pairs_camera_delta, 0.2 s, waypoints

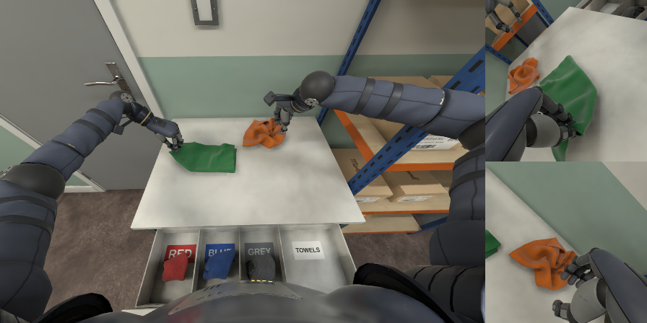R 137 -127 586, 0 61 79, -16 -78 60, 33, tips 15 23 124, 21 71 125, 4 71 125, -13 71 122, -28 73 109. L -280 -55 663, 1 62 79, -100 -3 3, 0, tips 15 -41 126, 22 -54 127, 4 -54 126, -12 -47 122, -28 -49 109. Base. Head -5 52. Camera 1356, 0 -62 -79

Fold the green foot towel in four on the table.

R: position x=+0 y=+0 z=+0 rotation rx=+0.0 ry=+0.1 rz=+0.1 grip=+1 thumb thumb_x=+0 thumb_y=+0 thumb_z=+0 index index_x=+0 index_y=+0 index_z=+0 middle middle_x=+0 middle_y=+0 middle_z=+0 ring ring_x=+0 ring_y=+0 ring_z=+0 little little_x=+0 little_y=+0 little_z=+0 | L: position x=-8 y=+7 z=+10 rotation rx=+0.0 ry=+1.2 rz=-0.9 thumb thumb_x=+5 thumb_y=-41 thumb_z=-21 index index_x=-4 index_y=+24 index_z=-11 middle middle_x=+1 middle_y=+12 middle_z=-6 little little_x=+0 little_y=+0 little_z=+0 | base forward=+0 left=+0 turn_left=+0.0 | head pan=+0.1 tilt=+0.0
